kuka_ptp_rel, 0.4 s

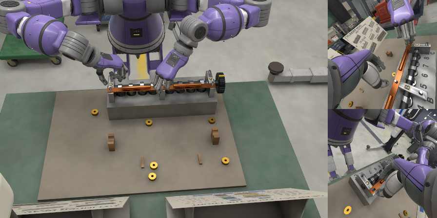R joints 137 47 -100 104 137 -73 -62, 417 -92 192, 0 0 -100, -39 92 0, 35, tips 15 22 124, 23 71 125, 6 72 125, -10 40 66. L joints 130 55 -88 121 93 -61 27, 453 84 188, -8 -8 -99, -73 68 0, 34, tips 15 -22 125, 23 -71 125, 6 -71 125, -10 -40 66. Torso joints 429. Base. Camera 1259 4 1001, -65 7 -76, 9 100 1

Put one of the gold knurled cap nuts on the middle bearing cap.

R: PTP_REL {A1 2.30, A2 7.21, A3 -1.78, A4 6.44, A5 -5.50, A6 6.61, A7 13.58}
R: GRIP(35.0)
L: PTP_REL {A1 -5.08, A2 -4.70, A3 3.28, A4 -9.70, A5 12.01, A6 -1.12, A7 -23.34}
L: GRIP(35.1)
